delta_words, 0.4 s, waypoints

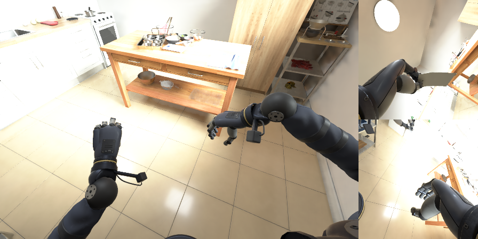R 145 430 320, -1 100 0, -81 -1 58, 35, tips 15 22 124, 21 71 125, 4 72 125, -12 73 121, -27 74 109. L -234 392 344, -40 40 83, -25 82 -52, 0, tips 15 -40 125, 24 -53 126, 6 -52 125, -10 -42 61, -22 -40 55. Base. Head -9 46. Camera 610, 0 72 70, 100 0 0

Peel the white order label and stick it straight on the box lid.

R left 1 away 1 tipaway 0 close 1t500500500i500500500m500500500l500500500 L left 1 away 1t499495498i500502499m499503498r500500500l500500500 B615509589 E501500
